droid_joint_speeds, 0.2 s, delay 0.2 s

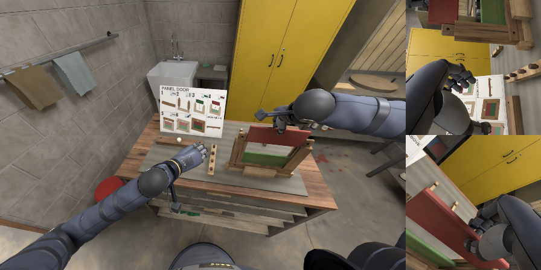R joints 115 70 -109 132 56 -86 69, 474 -321 319, 3 -24 -97, 98 -18 8, 5, tips 13 35 125, 21 56 126, 3 55 126, -13 71 122, -27 73 109. L joints 26 30 -54 134 6 -63 -14, 457 8 213, 73 3 -68, -23 95 -21, 68, tips 15 -5 124, 21 -88 125, 4 -89 125, -12 -89 122, -27 -89 109. Torso joints 843. Base. Head -5 46. Camera 131 -7 675, 69 -6 -72, -9 -100 0

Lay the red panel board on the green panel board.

[-0.08, 0.01, -0.03, 0.01, -0.10, 0.05, 0.04, 1.00, 0.000, 0.000, 0.000, 0.000, 0.000, 0.000, 0.000, 0.000, 0.000, 0.000, 0.000, 0.000, 0.000, 0.000, 0.000, 0.00, 0.00, 0.00, 0.00, 0.00, 0.00, 0.00, 0.29, 0.000, 0.000, 0.000, 0.000, 0.000, 0.000, 0.000, 0.000, 0.000, 0.000, 0.000, 0.000, 0.000, 0.000, 0.000, 0.000, 0.000, 0.000, 0.00, 0.00, 0.00]
